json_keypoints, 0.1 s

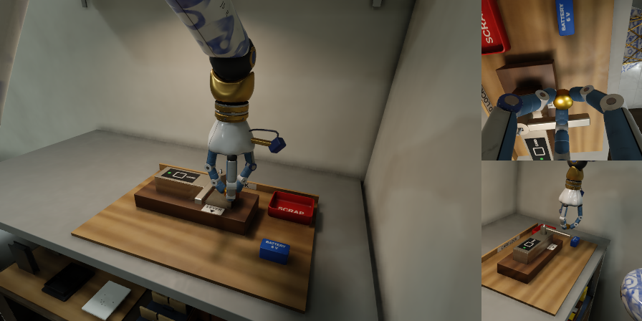R 484 -94 139, 1 0 -100, -71 71 -1, 19, tips 0 -16 146, 16 10 146, -15 9 147. Camera 56 -186 411, 89 15 -43, 19 -98 4
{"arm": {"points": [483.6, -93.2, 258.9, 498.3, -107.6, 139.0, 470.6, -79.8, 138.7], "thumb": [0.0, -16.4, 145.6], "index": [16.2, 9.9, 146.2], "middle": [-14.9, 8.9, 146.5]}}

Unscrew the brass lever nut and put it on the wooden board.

{"arm": {"points": [451.5, -110.2, 227.5, 457.4, -121.2, 107.6, 445.1, -100.2, 107.5], "thumb": [0.0, -5.6, 140.8], "index": [-0.7, 1.4, 137.3], "middle": [1.6, 1.0, 138.0]}}
